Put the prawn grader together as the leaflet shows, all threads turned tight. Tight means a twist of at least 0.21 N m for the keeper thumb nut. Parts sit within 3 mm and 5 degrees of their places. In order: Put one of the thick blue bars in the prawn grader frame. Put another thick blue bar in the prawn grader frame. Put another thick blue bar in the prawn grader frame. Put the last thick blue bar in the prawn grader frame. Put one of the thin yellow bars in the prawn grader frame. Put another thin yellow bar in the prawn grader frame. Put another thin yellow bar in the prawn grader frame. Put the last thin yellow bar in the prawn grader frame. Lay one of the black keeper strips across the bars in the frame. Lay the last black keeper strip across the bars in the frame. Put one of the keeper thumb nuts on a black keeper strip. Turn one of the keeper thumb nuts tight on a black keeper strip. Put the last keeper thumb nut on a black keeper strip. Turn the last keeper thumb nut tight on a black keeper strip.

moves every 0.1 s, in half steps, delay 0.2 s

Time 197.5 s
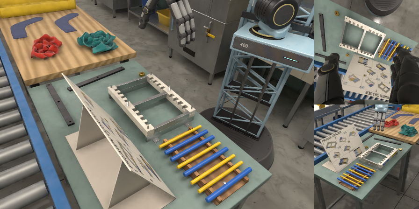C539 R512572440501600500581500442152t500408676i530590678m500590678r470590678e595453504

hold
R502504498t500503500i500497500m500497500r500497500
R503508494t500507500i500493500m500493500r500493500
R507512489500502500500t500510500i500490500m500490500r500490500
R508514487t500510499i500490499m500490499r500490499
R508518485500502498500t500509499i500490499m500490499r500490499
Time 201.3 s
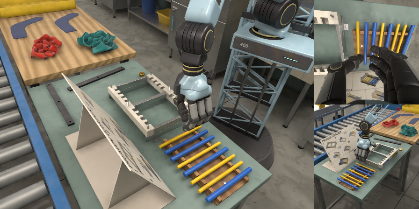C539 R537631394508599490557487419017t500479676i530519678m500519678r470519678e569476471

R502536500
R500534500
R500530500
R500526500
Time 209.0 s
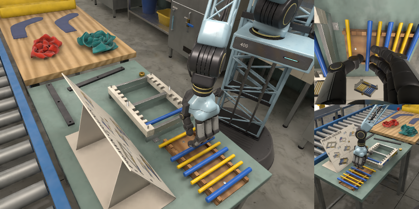C539 R542641386503600496557495418016t500479676i530519678m500519678r470519678e571483456

R500506500
hold
hold
R504514501500500498500t500501500i500499500m500499500r500499500
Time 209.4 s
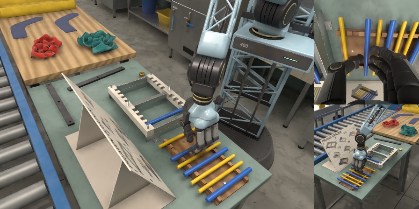C539 R543647386503600496557495418016t500479676i530519678m500519678r470519678e569486453

R506528501t500502499r500498499
R504532501t500505499i500497499m500498500r500497499
R502522500t500501500i500499500m500501500r500499500
R502512500m500500501r500501500
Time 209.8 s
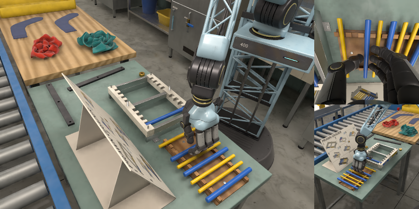C539 R544650386504600496557495418015t500480676i530519678m500518678r470518678e568487452

Rt500498501
hold
Rt500499501
Rm500499500
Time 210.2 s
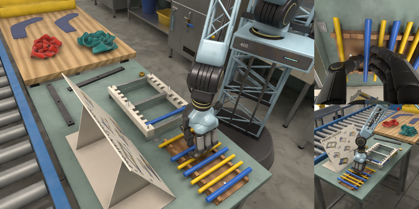C539 R544653386503600496557494418014t500481676i530517678m500518678r470518678e567489451

R500500500i500497500m500497500r500497500
R500498500t500507497i500497499m500497498r500498499
Rt500517493i500493498m500492497r500493498
Rt500525488i500489495m500488495r500489495
hold
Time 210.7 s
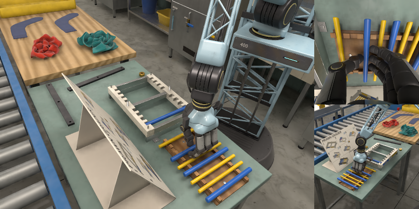C539 R544652386504600496557494418012t500480676i530516678m500516678r470517677e567489451

Rt500522490i500488495m500487495r500488495
R500490500t500521490
R500474500
R500454500
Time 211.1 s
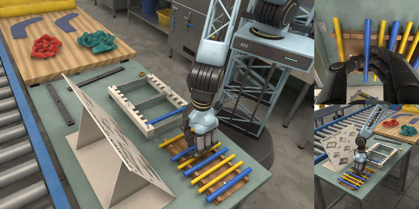C539 R544652386504600496557495418010t500483675i530516677m500516678r470516677e567489451

R500436500
R492428513498500498500
R476426533496500497500
R458444560493500493500e495462569
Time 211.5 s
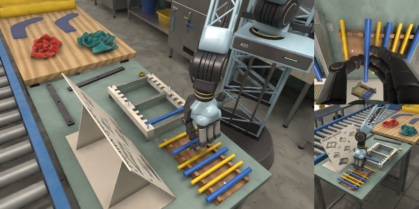C539 R544641386503600495557494418010t500483675i530516677m500516678r470516677e570484455

R444474578489500491500e488474562
R437496587487500490500e479486557
R433502590487500490500e475494556
R437502589489500491500e471498554
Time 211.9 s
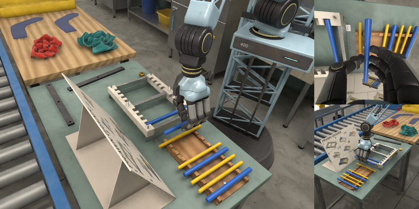C539 R535632399508599489557486419010t500483675i530516677m500516678r470516677e570476468

R441504585489500491500e464504561
R444506576491500493500
R450514567493500495500
R468522545
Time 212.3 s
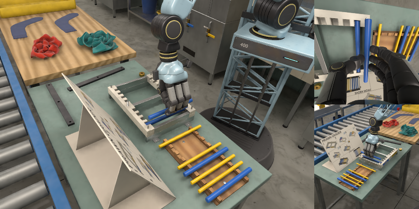C539 R521633417514597480555475421010t500483675i530516677m500516678r470516677e564475481

R485532522
R495530507
R498516502
hold
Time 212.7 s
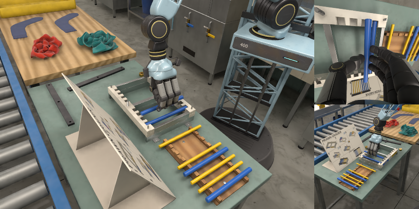C539 R516638425516596477555472421010t500483675i530516677m500516678r470516677e556479488

hold
hold
R502502500
R502506502
R502512502502500498500
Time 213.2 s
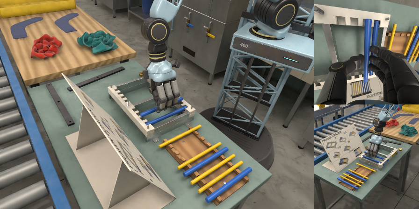C539 R515639425516596478555472421010t500483675i530516677m500516678r470516677e555480488

R500516502t500521491i500487495m500486495r500487495
R500516500500500500500
R500514500
R500514500
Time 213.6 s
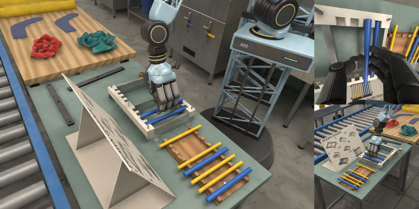C539 R516642426517596478555473421010t500483675i530516677m500516678r470516677e554482487

R500514500t500520491m500487495r500488495
hold
R500502502
Rt500519492i500488495r500489496
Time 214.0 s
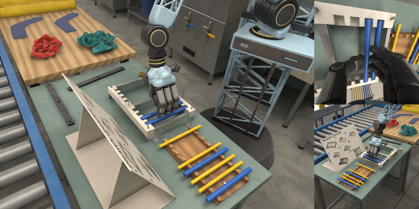C539 R516645425517596478555473421010t500483675i530515678m500516678r470516677e552483487

hold
R500500500t500514494i500491496m500491496r500492497
Rt500505498i500497499m500497499r500497499
Rt500499500i500501500m500501500r500501500
hold
R500498500t500499500i500501500m500501500r500501500
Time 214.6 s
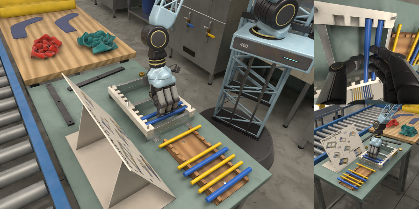C539 R516645426517596478555472421011t500482675i530516678m500516678r470517677e552484487

R500484500
R504466497
R514454482502500502500i500501500m500501500
R527454460507500505500t500499500
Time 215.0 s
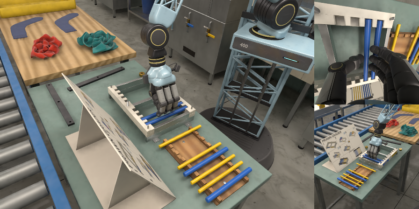C539 R516643426517596478555472421013t500481675i530517678m500517678r470518677e552483487

R544470436509500507500r500501500e545478456
R556486420511500509500i500501500m500501500e530490454
R559498415513500508500t500499500e523500448
R559500411513500508500e523506444
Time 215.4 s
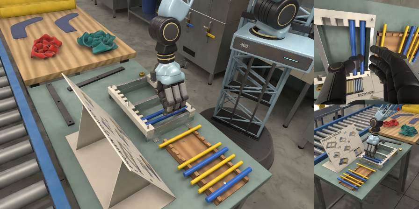C539 R523635416513598483556478420015t500480675i530518678m500518678r470518677e561477482

R561500411511500509500e521510445
R561498413511500509500e521512445
R561498413509500509500e528512438
R561500413507500507500
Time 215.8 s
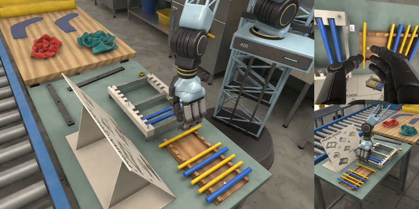C539 R535635397507599492557490418016t500479675i530519678m500519678r470519678e566478471

R557506416
R552514424
R539530442
R527542460
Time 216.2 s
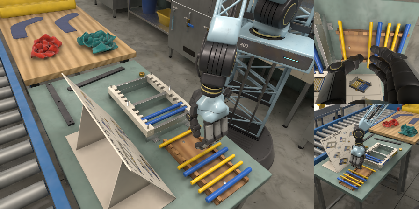C539 R548636379503600497557496418016t500479675i530519678m500519678r470519678e572481457

R515548480
R505540493
R500522500
hold
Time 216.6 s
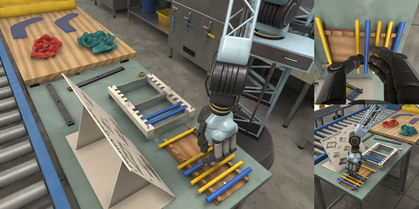C539 R553645372503600497557496418016t500479675i530519678m500519678r470519678e573487447

hold
hold
R502516500t500501500i500499500m500498500
R504530501t500504500i500496500m500496500r500496500
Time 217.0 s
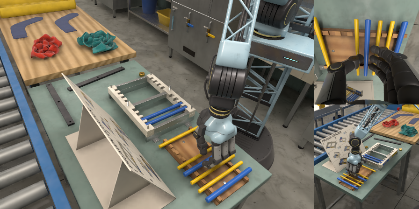C539 R553646372503600496557495418016t500479675i530519678m500519678r470519678e572489446

R504534499m500496500
R502524500
R500514500t500505498i500498499m500497499
Rt500511496i500495498m500494498r500496499
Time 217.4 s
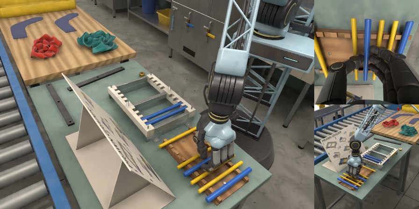C539 R553652372503600496557495418010t500482675i530516678m500516678r470516678e572492444

Rt500517493i500491497m500490496r500492497
Rt500517493i500491497
Rr500492497
R500502500
R500496500t500516493
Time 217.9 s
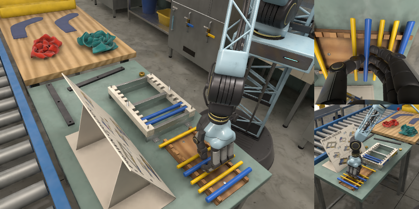C539 R553652372502600496557495418008t500483675i530515677m500515678r470516677e571492443

R500482500
R500466500
R500446502
R499432504
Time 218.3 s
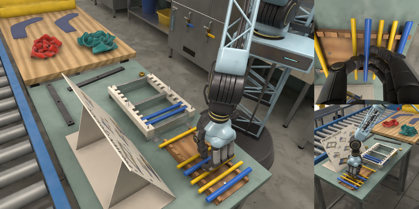C539 R553650372503600496557495418008t500484675i530515678m500515678r470515677e572491444

R485426522
R468432545498500498500
R451458569495500495500
R440486583493500493500
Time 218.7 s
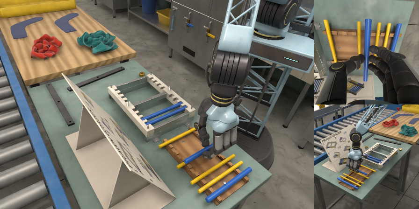C539 R551636375502600496557495418008t500484675i530515678m500515678r470516677e575483451

R439502587493500493500t500515494i500492497e461488572
R437502587491500493500e476486560
R439500587491500493500e483486553
R437502589491500491500e482490549
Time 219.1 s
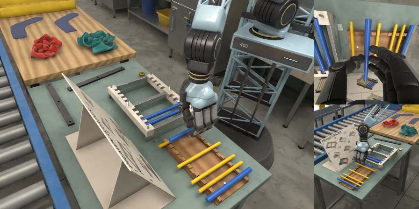C539 R539632392507599490557488418008t500483675i530515678m500515678r470515677e568478467

R435502589491500491500e482494549
R437502587491500493500e473498558
R439502585491500495500e465504567
R441502585491500495500e461508572
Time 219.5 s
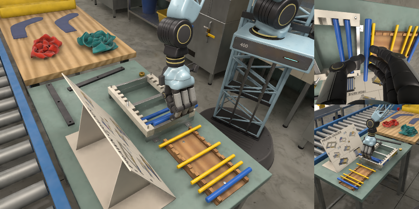C539 R526633411512598483556479420008t500483675i530515678m500515678r470515677e564476478

R448506576
R456512562498500498500
R471524540
R487534520t500514494m500491497r500493497
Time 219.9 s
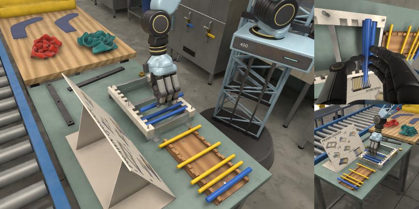C539 R514634428515596478555473421008t500483675i530515678m500515678r470515677e557477492

R497526504
hold
hold
hold
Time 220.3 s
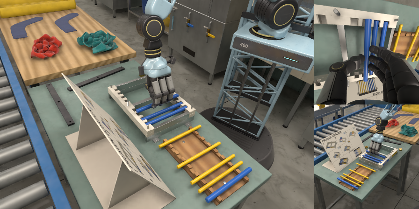C539 R511639431516596478555473421009t500483675i530515678m500515678r470516677e552481496

hold
R500502502
R500506502500500498500
R498512502
R498514500
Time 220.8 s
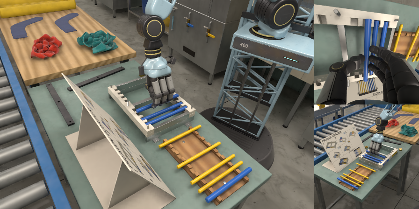C539 R511639432516596478555473421009t500483675i530515678m500515678r470516677e552481495

R500514500
R502514500
R500516500
R500514500
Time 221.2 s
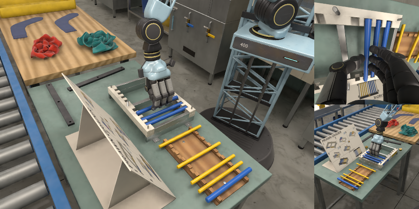C539 R511642432516596478555472421009t500483675i530515678m500515678r470516677e550483495

hold
R500502502
hold
hold
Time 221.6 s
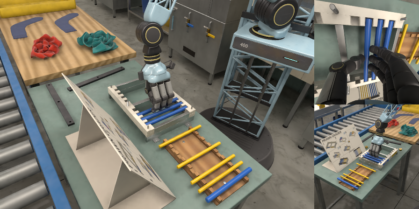C539 R511645432517596478555472421009t500483675i530515678m500515678r470515677e548485495

Rt500510496i500494498m500493497r500495498
Rt500503498i500498499m500498499r500498499
Rt500499500i500501500m500501500r500501500
hold
R500496500t500499500i500501500m500501500r500501500
R500480498t500499500
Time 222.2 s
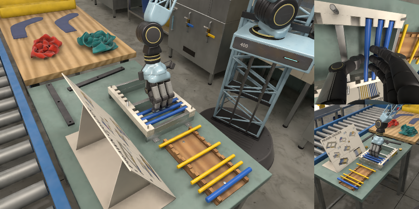C539 R511645432516596478555472421011t500482675i530517678m500517678r470517677e548485495

R503462494r500501500
R519454473504498501500t500498500i500501500m500502500
R538458449506498503500i500502500
R554474424509500507500t500498501r500501501e541478446
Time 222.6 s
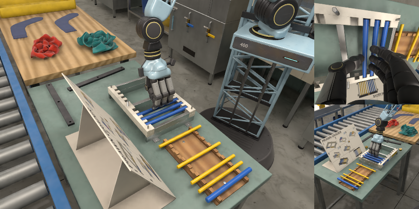C539 R511639431516596478555473421013t500481675i530517678m500517678r470517677e551482495

R563490413511500509500e531490443
R566500404513500508500e524500440
R568500402513500510500e522506437
R568500404513500510500e524508434
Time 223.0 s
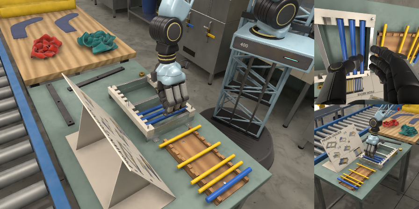C539 R523635415511598485556481420017t500479676i530519678m500519678r470519678e559477485

R566498406513500510500e520514435
R564500407511502511500e514520438
R565500409511502509500e518522435
R565500409511500509500e530522423
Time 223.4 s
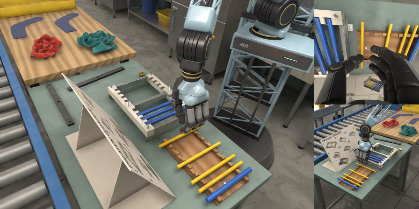C539 R537635394504600495557494418017t500479676i530519678m500519678r470519678e563479471

R566500406509500509500
R566500406507500505500
R564500407
R563502409500500502500
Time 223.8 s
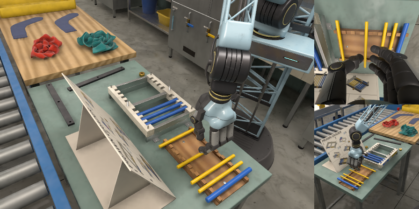C539 R551635375498600503557504418017t500479676i530519678m500519678r470519678e569484455

R563508413
R553524428
R536542449
R519548473
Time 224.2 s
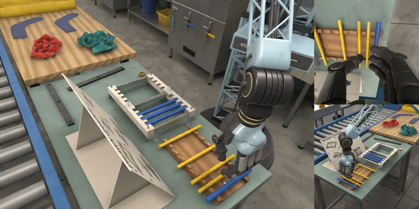C539 R564636355497600504557506418017t500479676i530519678m500519678r470519678e576490441

R509544489
R502526498
hold
R498500502
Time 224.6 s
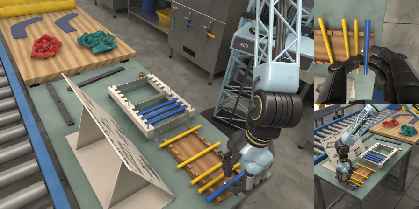C539 R568646350497600504557506418017t500479676i530519678m500519678r470519678e578498432

hold
hold
hold
R502514502t500501500i500499500m500499500r500499500
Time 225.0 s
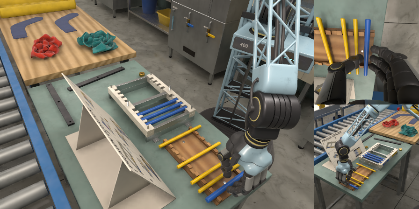C539 R568646350497600504557505418017t500479676i530519678m500519678r470519678e578498432

R502528502502500498500
R500530502
R498520502
R500510502
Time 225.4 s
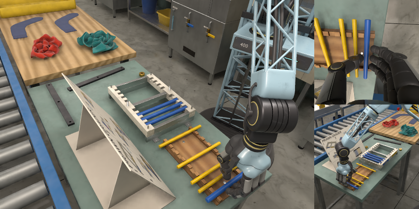C539 R568650350498600505557505418015t500480676i530518678m500518678r470518678e577500431

hold
R500500500
hold
Rt500502500i500499500m500498500r500498500
